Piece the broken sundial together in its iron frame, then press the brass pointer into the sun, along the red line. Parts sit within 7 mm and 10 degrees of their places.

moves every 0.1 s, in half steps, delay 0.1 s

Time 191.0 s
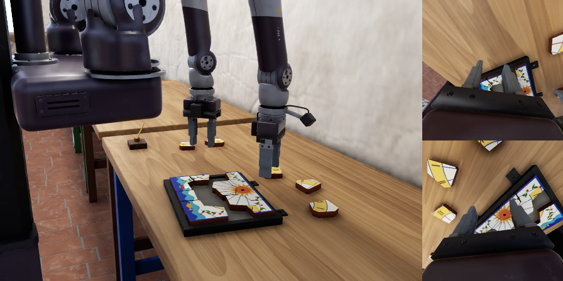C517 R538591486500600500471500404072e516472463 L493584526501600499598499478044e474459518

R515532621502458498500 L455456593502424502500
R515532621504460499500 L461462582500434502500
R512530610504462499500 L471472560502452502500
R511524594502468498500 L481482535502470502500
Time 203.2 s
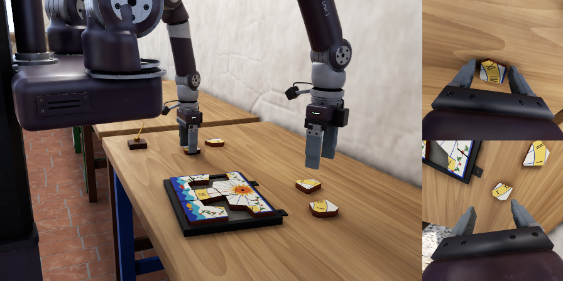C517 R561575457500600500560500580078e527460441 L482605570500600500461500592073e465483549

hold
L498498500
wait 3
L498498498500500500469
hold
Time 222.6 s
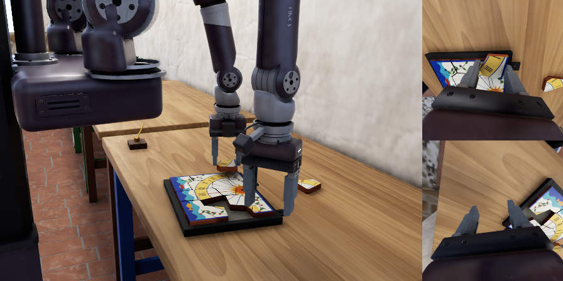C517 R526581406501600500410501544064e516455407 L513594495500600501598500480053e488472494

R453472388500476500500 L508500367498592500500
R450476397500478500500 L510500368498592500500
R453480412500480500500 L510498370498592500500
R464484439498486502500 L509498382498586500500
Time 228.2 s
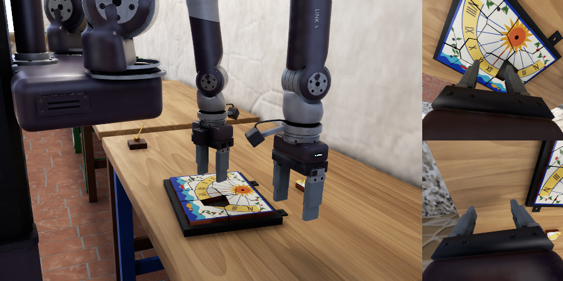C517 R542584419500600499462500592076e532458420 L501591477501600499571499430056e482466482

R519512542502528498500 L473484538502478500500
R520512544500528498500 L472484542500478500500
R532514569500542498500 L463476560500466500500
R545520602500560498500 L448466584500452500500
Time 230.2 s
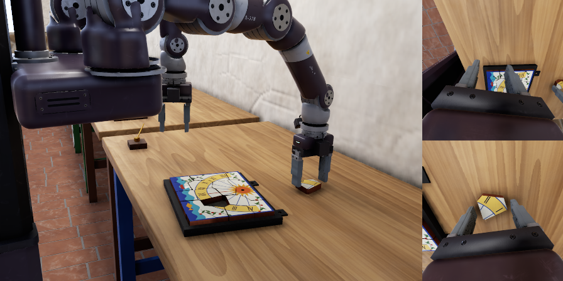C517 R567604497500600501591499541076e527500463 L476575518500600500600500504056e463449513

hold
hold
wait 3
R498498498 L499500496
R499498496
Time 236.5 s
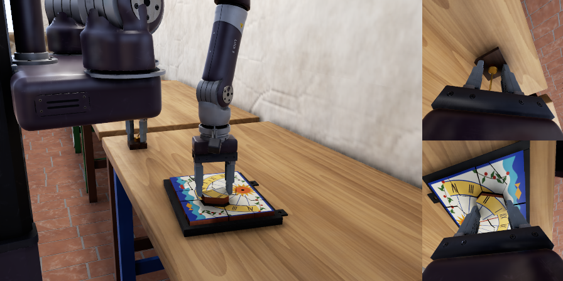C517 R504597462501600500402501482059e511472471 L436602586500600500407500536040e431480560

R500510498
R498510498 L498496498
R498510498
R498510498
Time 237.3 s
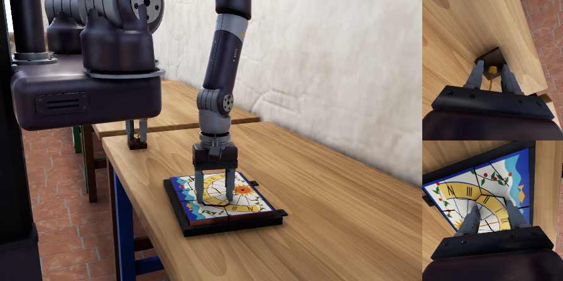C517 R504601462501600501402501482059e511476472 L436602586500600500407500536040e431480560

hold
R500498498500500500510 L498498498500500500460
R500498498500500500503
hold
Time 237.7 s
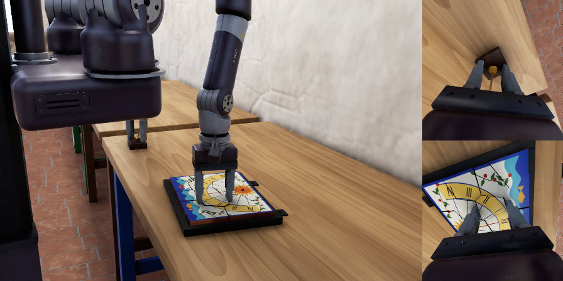C517 R504601462501600500402501482067e511476472 L436602586500600500407500536040e431480560

hold
hold
hold
hold
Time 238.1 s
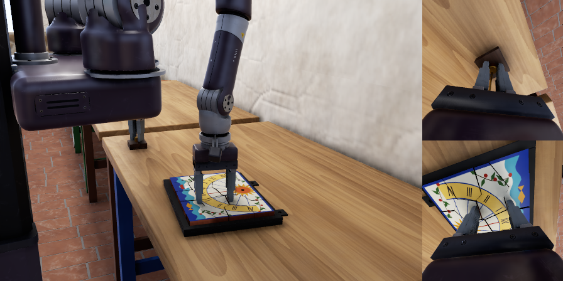C517 R504601462501600500402501482062e511476472 L436602586500600500407500536019e431480560

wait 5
R498486498 L500480498
R501474496 L501464494500502500500
R509478483 L509464483500514500500
R523488465 L522474469500530500500
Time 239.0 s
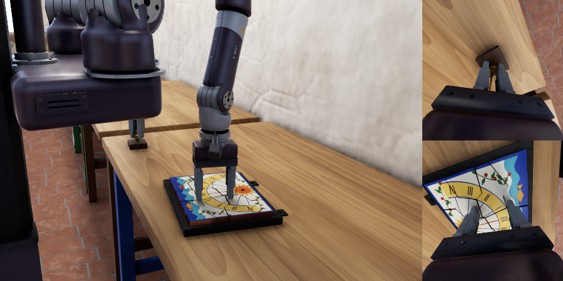C517 R504598461501600500402501482062e512473470 L437597584500600500408500540019e432475558

R544482439 L542486447500556500500
R562468418500502502500 L559494423500580500500
R572454403 L567496411500594500500
R576444398500500500500 L568496407500596500500
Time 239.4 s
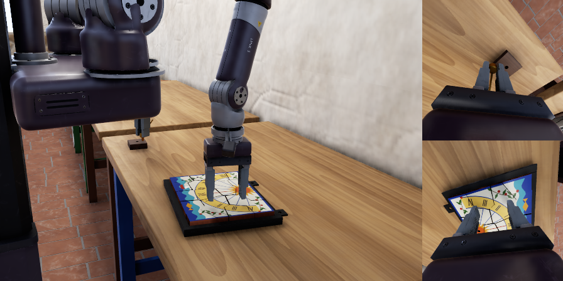C517 R516592446500600501401500483062e526466451 L448596571500600501440499580019e441471552

R574440396 L568498405498598498500
R572442397498500500500 L568498405498600498500
R568446407 L570498407498600500500
R561452420 L569498409500600500500e557502423
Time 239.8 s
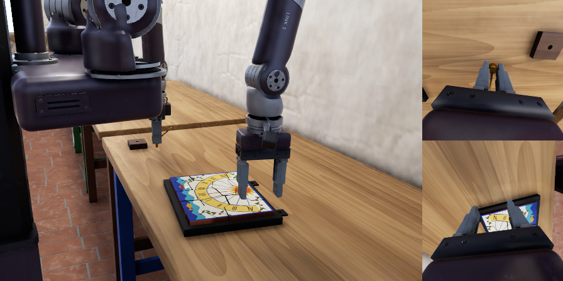C517 R530581427500600501401500483062e531453424 L461596554500600500498500600019e455470541

R545466443e492472444 L571498411500600498500e550502418
R527478464e499482469 L571498409500600498500e551502420
R513488484 L571492409498600500500e552494424
R505494497500500500500 L571488409498600500500e547494423
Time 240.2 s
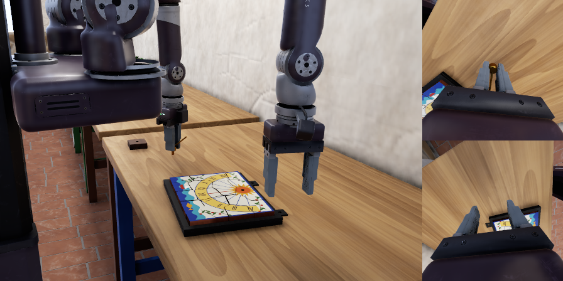C517 R538575416500600500401500483062e530449415 L478595532500600501571500570019e466470524

L571488409498598500500
L572494407498598498500
R498498500 L572498407498600498500
L570500407498600500500
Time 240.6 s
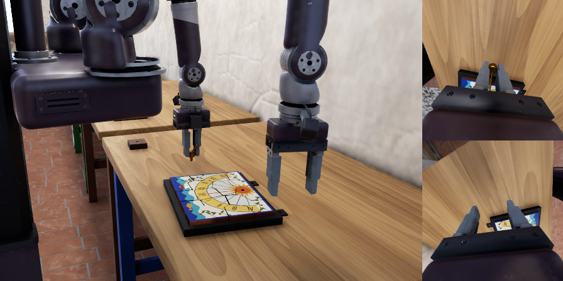C517 R538575416500600500401500483062e530449415 L492594516500600501599500515019e475469508

L574498408498600500500
L574498408496600499500
L571500409496600499500
L571500409498598500500
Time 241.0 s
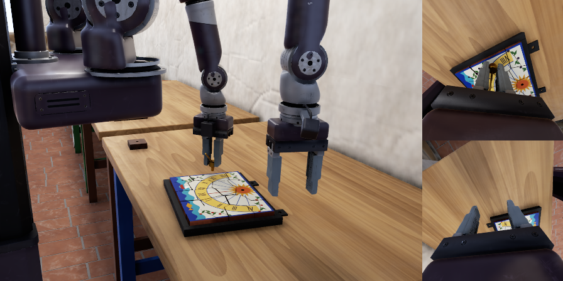C517 R539575416500600500401500483062e530449415 L507594496500600501584501446019e481472494

L566498416498590498500
L558498427496578497500
L542498447496558497500
L526500468498536500500
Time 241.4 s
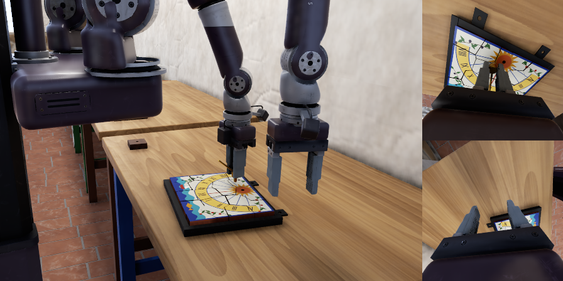C517 R539575416500600500402500483062e530449415 L520594480500600500537500407019e484477484

L511504486500516500500
L503508496
L498508502
L498504502
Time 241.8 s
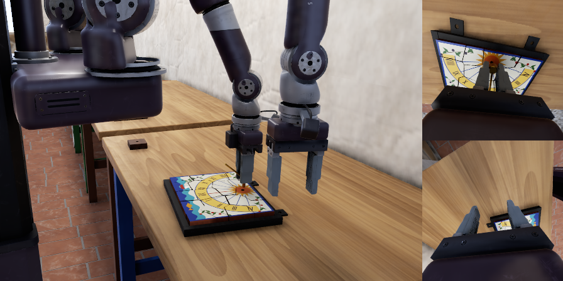C517 R539575416500600500402500483062e530449415 L522595477500600500527500404019e485479483

L498502500
hold
L498500502
hold
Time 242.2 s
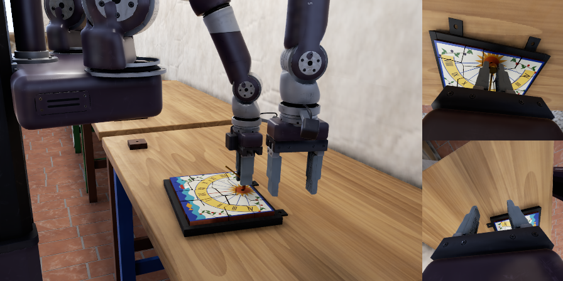C517 R539575416500600500401500483062e530449415 L522596477500600500527500404019e485480483

hold
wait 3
R495498503 L495498503
hold
hold
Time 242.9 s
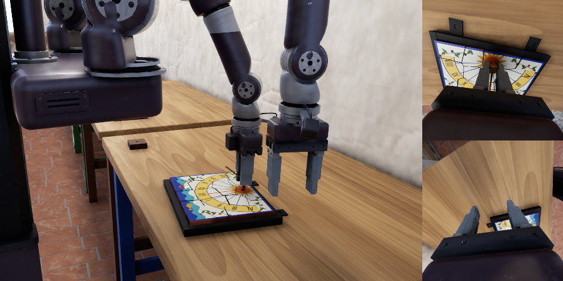C517 R538575416500600500402500483062e530449416 L522596477500600500527500404019e485479483

hold
hold
L496500501
hold
L495504503498498500500
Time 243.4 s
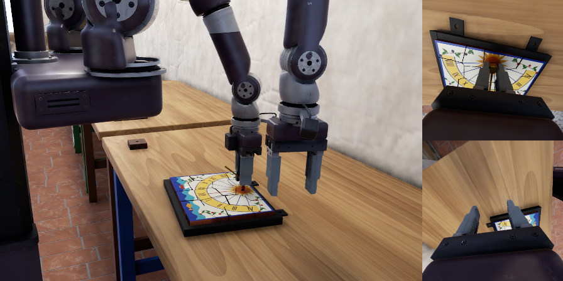C517 R538575416500600500402500483062e530449416 L522596477500600500527500404019e485480483

L496508501
L496510501
L496510501
L498510502
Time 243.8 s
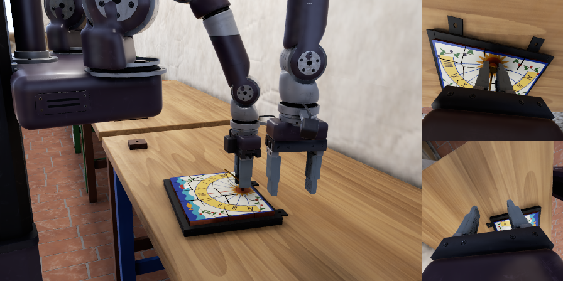C517 R538575416500600500402500483062e530449416 L522598477500600499528499404019e486481484

L498510502
L498506502
L498498502
hold
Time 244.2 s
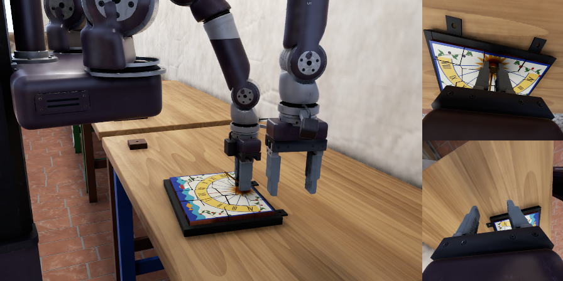C517 R538575416500600500402500483062e530449416 L522600477500600499528499404019e486483484

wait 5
L496502501
L496506501
L496510501
L496514501
L496516501
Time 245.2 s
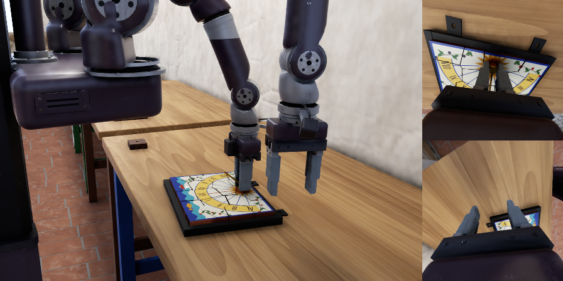C517 R538575416500600500402500483062e530449416 L522600477500600500528499404019e486483484

L497518504
hold
hold
hold
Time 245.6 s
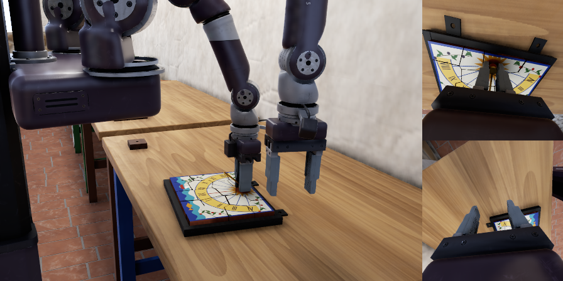C517 R538575416500600500402500483062e530449416 L522600477500600500528499404019e486484484

hold
L495510503
L495506503
L495504503
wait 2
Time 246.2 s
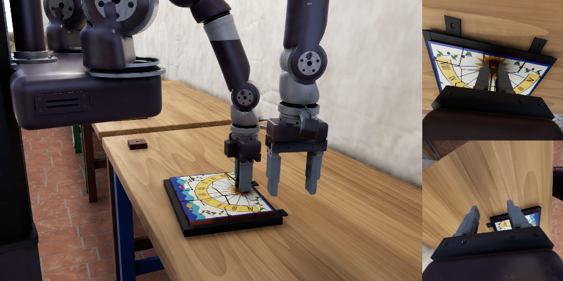C517 R538575416500600500401500483062e530449416 L522600477500600499528499404019e486483484

L495500503
L495496503
hold
hold
hold
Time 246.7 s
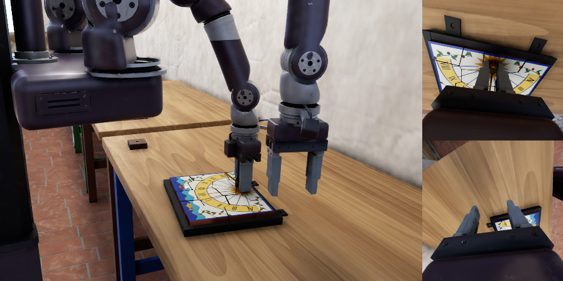C517 R538575416500600500401500483062e530449416 L522600477500600499528499404019e486483484

L496498501
hold
hold
hold
L496498501500500500521
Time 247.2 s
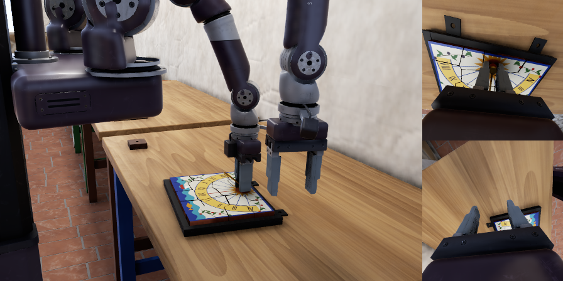C517 R538575416500600500402500483062e530449416 L522600477500600500528499404019e486483484

hold
hold
hold
L498496500
L498492502
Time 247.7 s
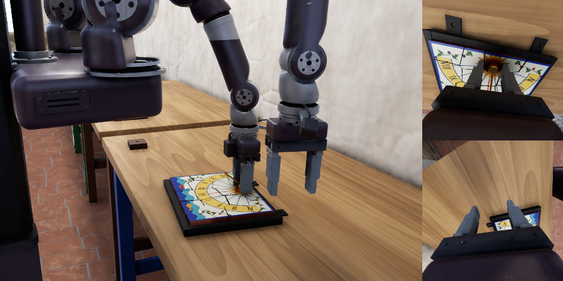C517 R538575416500600500402500483062e530449416 L521600477500600500528499404040e486483484

L498484502
L498468502
L498448502
L498426500
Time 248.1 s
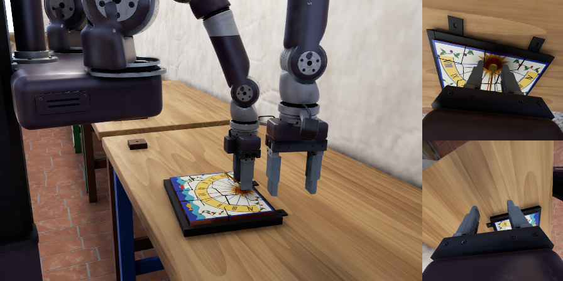C517 R538575416500600500402500483062e530449416 L522595478501600499528499404040e485477484

L498414500
L498412500
L498420502
L498432502
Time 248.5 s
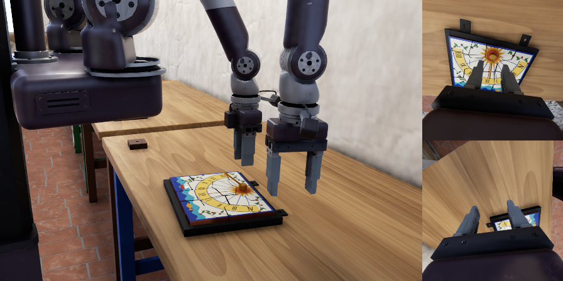C517 R538575416500600500402500483062e530449416 L521578477501600500528499404040e480463485

L498448500
L498466500
L496480499
hold
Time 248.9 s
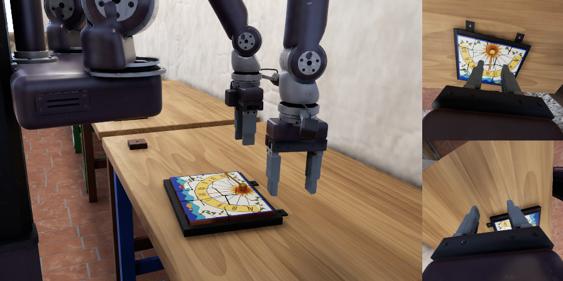C517 R538575416500600500402500483062e530449416 L521569477501600500528499404040e477458485

hold
hold
hold
hold
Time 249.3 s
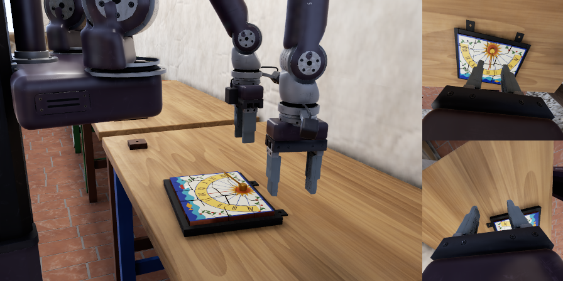C517 R538575416500600500402500483062e530449416 L521568477500600500528500404040e477458485

hold
L498498502
hold
hold
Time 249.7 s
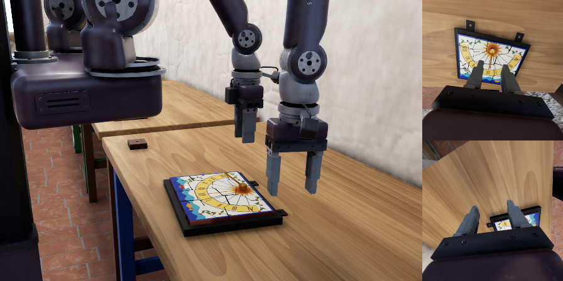C517 R538575416500600500402500483062e530449416 L521568477500600500528500404040e477458485

hold
hold
hold
hold
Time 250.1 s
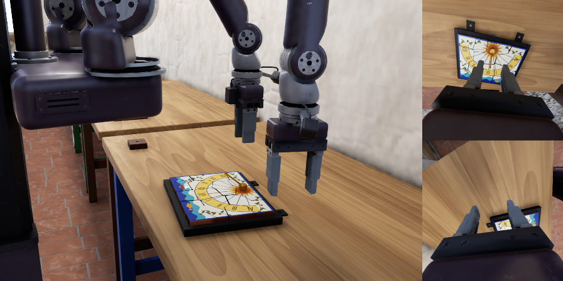C517 R538575416500600500402500483062e530449416 L522568477500600500528500404040e477458485

done
